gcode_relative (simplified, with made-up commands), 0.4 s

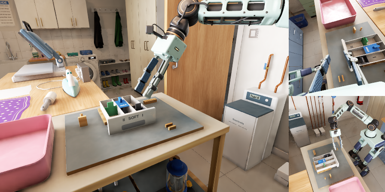R 530 54 181, 10 58 -81, 99 -14 2, 55. Base. Camera 94 332 348, 79 -50 -35, -55 -84 -4

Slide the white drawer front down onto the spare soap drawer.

G91 G1 X-9.4 Y-1.9 Z9.0
